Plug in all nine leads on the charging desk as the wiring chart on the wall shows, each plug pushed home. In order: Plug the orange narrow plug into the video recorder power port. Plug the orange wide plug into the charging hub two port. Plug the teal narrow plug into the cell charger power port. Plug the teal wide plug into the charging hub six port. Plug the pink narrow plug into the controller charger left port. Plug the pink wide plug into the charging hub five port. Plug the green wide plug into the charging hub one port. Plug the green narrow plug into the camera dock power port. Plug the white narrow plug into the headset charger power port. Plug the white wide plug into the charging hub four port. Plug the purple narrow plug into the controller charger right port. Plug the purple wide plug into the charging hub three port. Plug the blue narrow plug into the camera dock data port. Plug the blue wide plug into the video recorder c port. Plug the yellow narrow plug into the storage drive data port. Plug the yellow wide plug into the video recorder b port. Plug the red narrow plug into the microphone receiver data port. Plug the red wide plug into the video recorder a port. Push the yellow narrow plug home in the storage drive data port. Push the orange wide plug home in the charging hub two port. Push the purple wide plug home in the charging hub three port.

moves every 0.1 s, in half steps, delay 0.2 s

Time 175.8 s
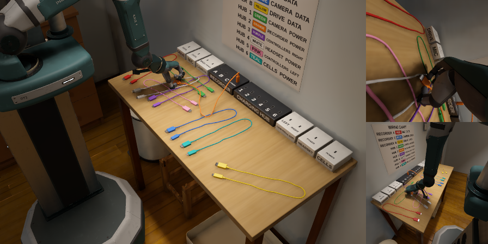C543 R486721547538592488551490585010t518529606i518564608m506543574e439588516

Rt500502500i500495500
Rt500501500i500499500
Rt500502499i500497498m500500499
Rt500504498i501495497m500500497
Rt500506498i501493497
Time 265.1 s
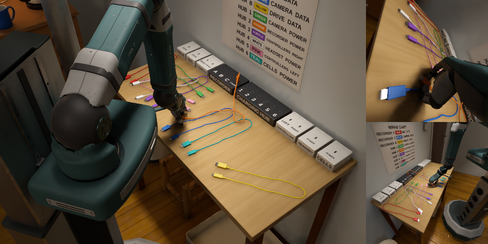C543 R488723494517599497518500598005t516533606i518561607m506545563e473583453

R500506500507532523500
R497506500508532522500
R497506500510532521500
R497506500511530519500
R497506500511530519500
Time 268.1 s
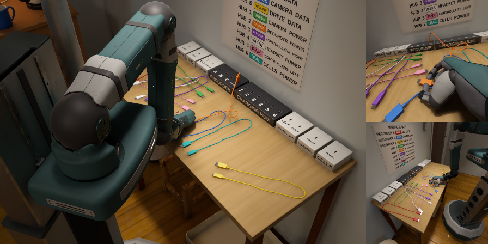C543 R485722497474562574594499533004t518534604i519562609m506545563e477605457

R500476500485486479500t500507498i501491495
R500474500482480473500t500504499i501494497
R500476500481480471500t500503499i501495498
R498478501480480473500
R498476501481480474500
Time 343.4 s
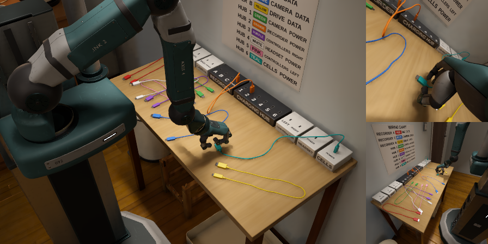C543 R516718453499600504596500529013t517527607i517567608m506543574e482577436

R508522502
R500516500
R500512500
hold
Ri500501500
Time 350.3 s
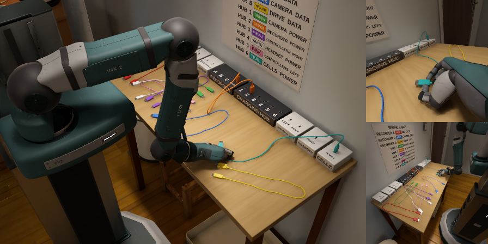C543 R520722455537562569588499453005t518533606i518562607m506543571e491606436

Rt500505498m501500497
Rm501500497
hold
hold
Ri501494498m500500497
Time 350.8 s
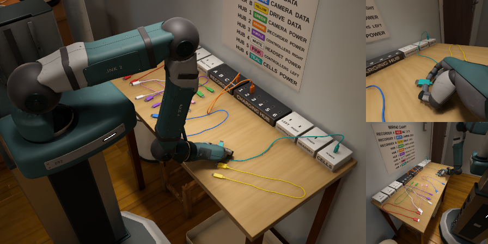C543 R520722455537562569589499454005t518533606i518562607m506544568e491606436

R497506503t501508496i502492496
R497500503i502491496
R497490503500500500500t501509496m501500497
R500476502490494499500
R500466502478488497500t500506497i501494498m500501498
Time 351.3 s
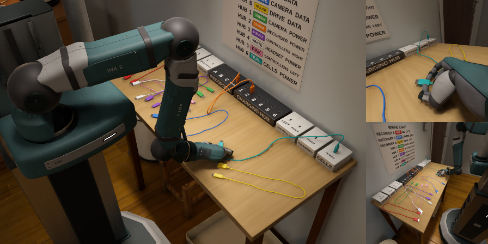C543 R520722456536562569589500454005t519533606i519561607m506544565e491605436

R500462500472484495500t499504498i500496499
R502462500470482497500
R509464498470482497500
R513470497470482497500
R518474494468482496500
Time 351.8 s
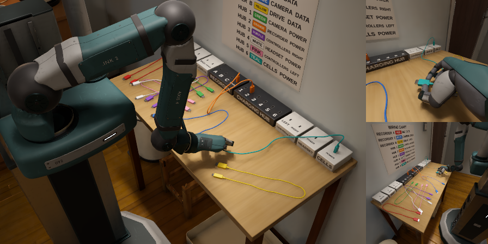C543 R520713455530575559594488467005t518533607i518561608m506545562e488590435

R523478491468482496500
R528482488468482496500
R530484487469482498500
R533486486469482498500
R535488484469482498500
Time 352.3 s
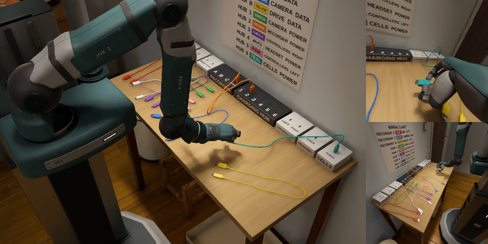C543 R526708452525589539597478488005t518533607i518561608m506545562e485580432

R537490485469482498500
R537492485469480498500
R537492485469480498500
R537492483471480499500
R539490483471480499500
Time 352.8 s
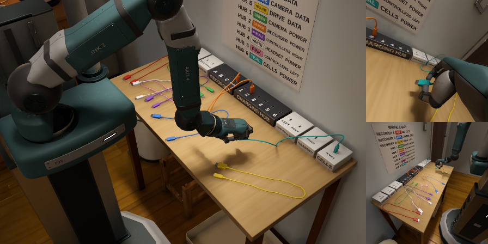C543 R535706448522596516596476512005t518533607i518561608m506545562e483575428

R537490485471480499500
R537492485471478499500
R537492485471478499500
R537492483471478499500
R537492483473478499500i501495498
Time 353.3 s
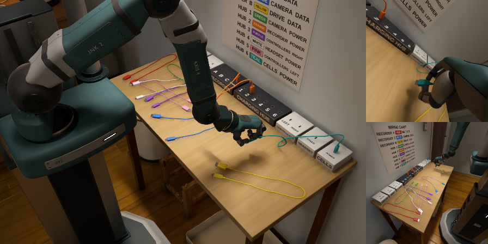C543 R545704443522597494592482536005t518533607i518561608m506545562e482573426

R537492485473478501500
R536492487473476501500t501506497
R537492485473476499500t501507497i501494497
R533492486475478500500t501506497
R521494491485486500500t500505498i501495498
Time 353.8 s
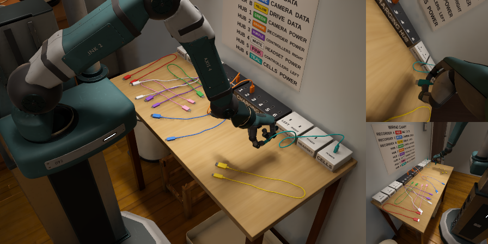C543 R555701438525593474581494558005t518533607i518561608m506545562e483574424

R507498496i501496498
hold
R500500500500500500500
hold
B500500499
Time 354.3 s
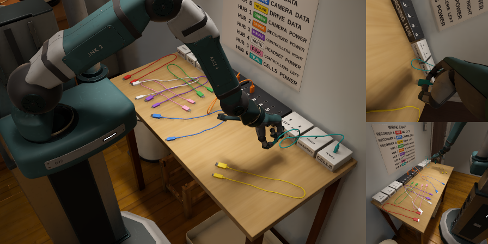C543 R559701436527591468576500565005t518533607i518561608m506545562e483574424

B500500491
B500500479
R499498498 B500500473
B500500480
B496500493
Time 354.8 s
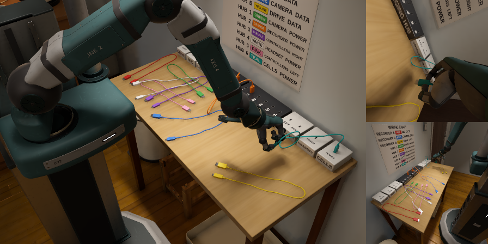C543 R560701430526591467579500562005t518533607i518561608m506545562e483574420

R500500502 B486500500
B473500501
B460500500
B449500500
B442500500
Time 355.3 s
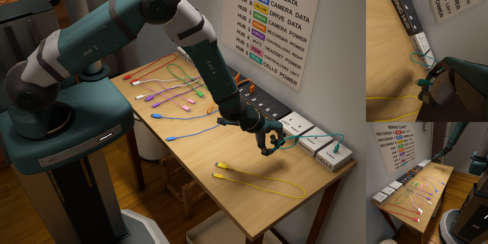C543 R556701433525591466580500560005t518533607i518561608m506545562e478574427

B438500500
B437500500
B441500500
B447500500
B456500499
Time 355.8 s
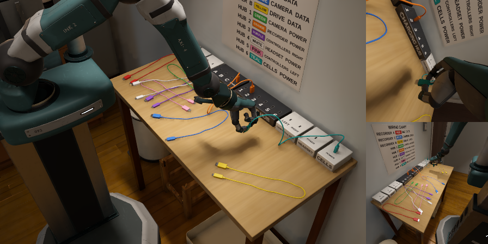C543 R539700460525591466580500560005t518533607i518561608m506545562e461574455

B467500499
B480500500
hold
hold
hold
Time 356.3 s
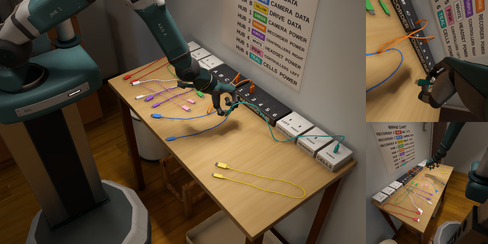C543 R529700475525591466580500560005t518533607i518561608m506545562e453574467

hold
hold
hold
hold
hold
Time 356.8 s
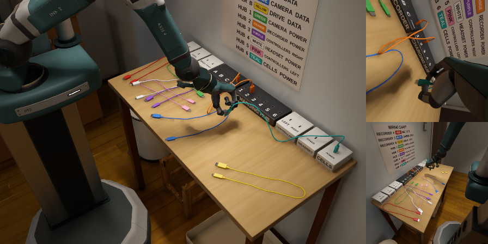C543 R529700475525591466580500560005t518533607i518561608m506545562e453574467

R538484505
R579468511
R597470512
R599480514i500495498
R601488517500498500500t500507497i500494498
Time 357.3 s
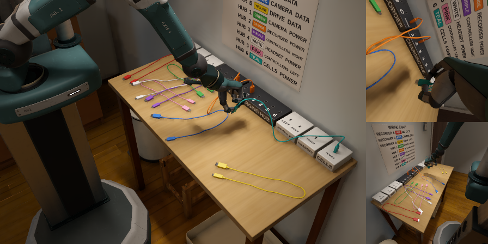C543 R540696476525591466580500560005t518533607i518561608m506545562e455577467

R601492517t500508496i501493497
R601498517
R596508518500498498500t501509495i502492496
R576532518t501510495i502491495
R552554516
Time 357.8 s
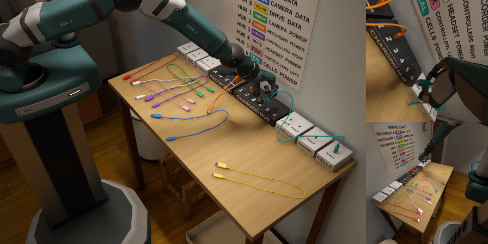C543 R567694480524591466580501560005t518533607i518561608m506545562e462597469

R528556511
R513544506
R503524505t500509496i501492497
Rt500508496i501493497
Rt500505498i500496498
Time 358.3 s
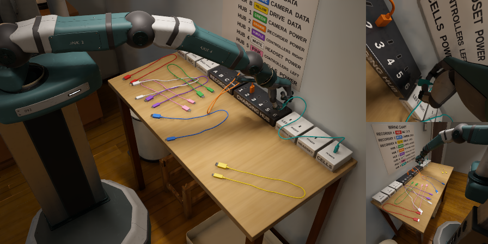C543 R577706483525591466580501561005t518533607i519561608m506545562e464619469

R500500500
hold
hold
R500502500507506493500
R500504498513512486500t500504498m500500501
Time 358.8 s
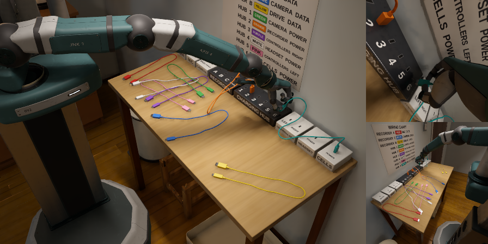C543 R577706483525591466579500561005t518533607i518561608m506545562e464619469

R501504496515514483500i501496499
R501504496515512484500m500500502
R500506498510508492500i501497499
R500508500m500499501
R498510502m500499501
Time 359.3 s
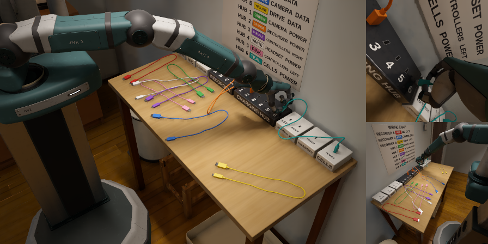C543 R578707483533591474584484552005t518533607i518561608m506545564e464615469

R495510503
R495508503i500496498
R495504503
R495502503
R495502507500498500500
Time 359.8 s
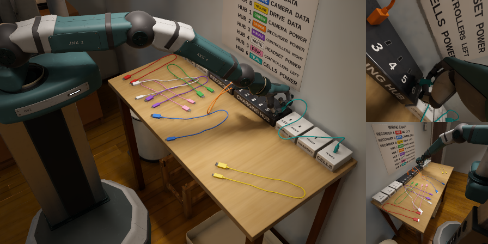C543 R577709484533591474584484551004t517533606i518561608m506544565e464616469

R494502509t501504498i501495498m500501499
R492504511t501505498
R492506511500498500500t501506498i501494498m500501499
R492504511t501507497i501493497m500500499
R494504509
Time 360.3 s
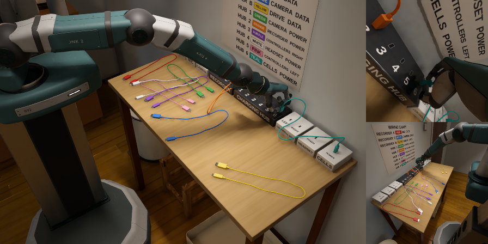C543 R576709485534591475584483552005t517533606i518561608m506545564e464614470

R497504506
hold
hold
hold
hold
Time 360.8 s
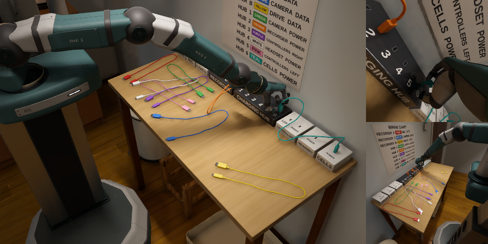C543 R575709487534591475583483553005t516533606i518561608m506545563e464614470

R501504504t503510495i502491495
R501506504t502511495i502490495
R500510502
R498514502
R498516502
R498518502t503511495
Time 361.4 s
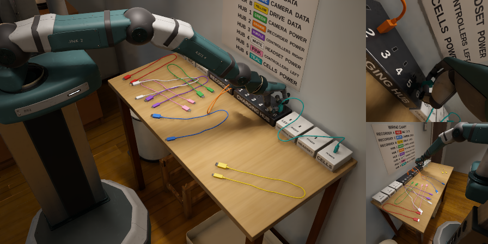C543 R575710487534591475583483553005t516533606i518561608m506545563e464615470

R498520502
R498522502
R498520500
R496522499
R496524499
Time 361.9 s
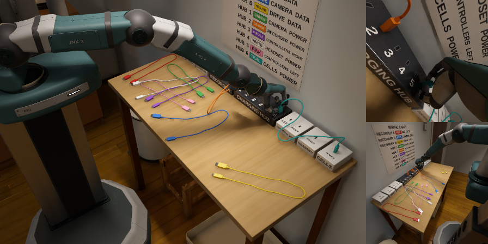C543 R575711487534591475583483553005t516533606i518561608m506545562e464616470

R496528501
R494530501
R494530499
hold
hold
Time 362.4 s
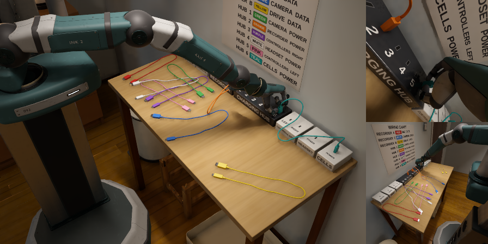C543 R575711487535590475583482553005t515533606i518561608m506546561e464616470

hold
hold
R498516500
R500504500
R500502500
hold
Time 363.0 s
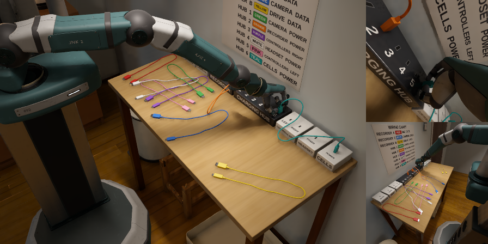C543 R575711487534591475583484553005t516533606i518561608m506546562e464616470

hold
R497500504t503510495
R497498506t502504498i500496497m500500502
R494494511500498500500t502498501i500502499m500499506
R491488515t501496500i499504499m500499507
R492474513500498500500t501495500m500500508
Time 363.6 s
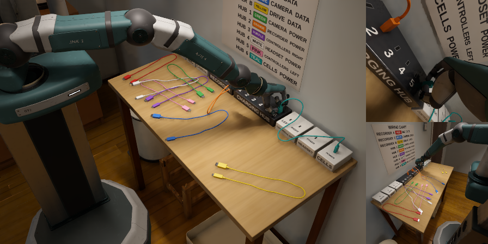C543 R575711487534591475583484553005t517533606i518561608m506545563e464614471

R492460511500498500500m500500506
R494444509t500499500i500501500m500500502
R495438505502500502500m500500502
R489450496511510508500
R482466487517520515500
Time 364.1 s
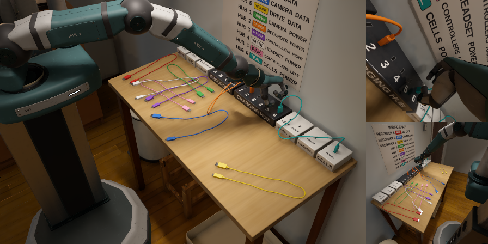C543 R573701490534591476582483554011t518529606i517565608m506544572e463603472

R479476484521524518500m500499501
R479480484521526518500
R477484481521526518500
R475490481521528518500
R475494481521528518500
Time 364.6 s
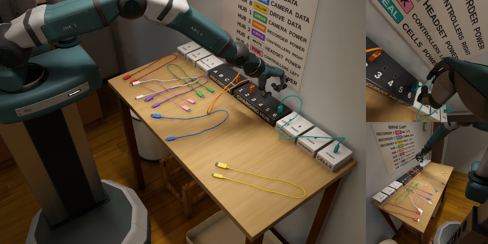C543 R567693487518598487593488535010t518529606i518565608m506543574e461593470

R473496481519528520500
R473498481517528519500
R471502478517528517500
R471504480517530515500
R471504482517530517500
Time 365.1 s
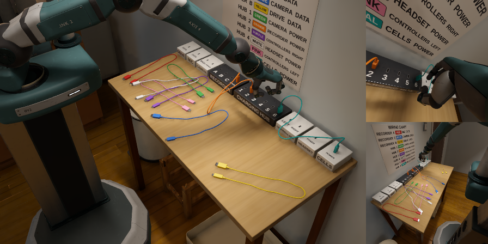C543 R559692483499600502600501509010t518529606i518565608m506543574e460588467

R472504485515530517500
R472504487515530517500
R471504493515532517500
R470504496515532517500
R471504501513530519500
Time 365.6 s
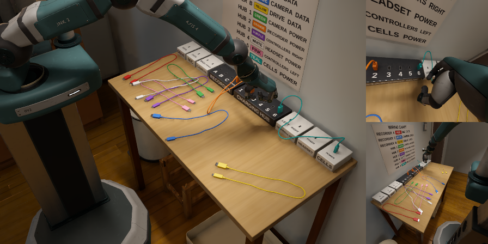C543 R551693480487597519597516482010t518529606i518565608m506543574e459585465

R470504507513530519500
R470504511513532519500
R469504515511532518500
R470504519511530518500
R471504523509532518500
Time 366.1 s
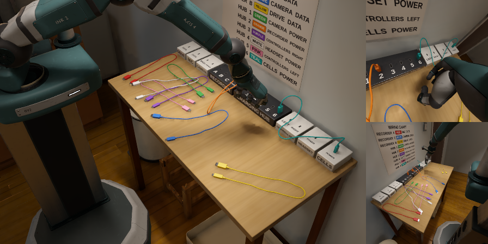C543 R543694482480591536583535457010t518529606i518565608m506543574e458583465

R471504527509532520500
R468504529507532520500
R468504529505532519500
R468504529505532519500
R468504531503532519500
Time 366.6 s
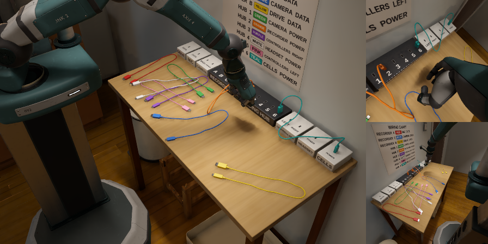C543 R535695489478584549560551439010t518529606i518565608m506543574e457582469

R468504531501532518500
R468504531498532520500
R468504531498534520500
R468504531496534520500
R468504531494532519500
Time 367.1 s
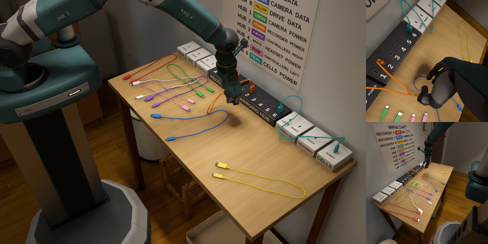C543 R526696498480580557529560425010t518529606i518565608m506543574e456583474

R468504531493532517500
R467502533491532517500
R467502533488532518500
R467504533487532518500
R468504531485530516500
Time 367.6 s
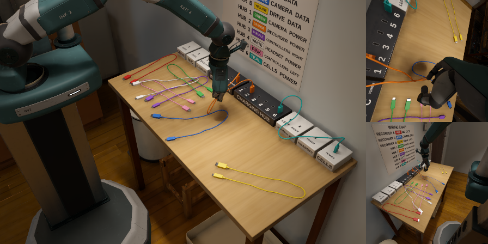C543 R518697506485581557495556418010t518529606i518565608m506543574e455585481

R468504531485530516500
R468504531483530513500
R467504533481530513500
R467504533479528512500
R468504531477528512500
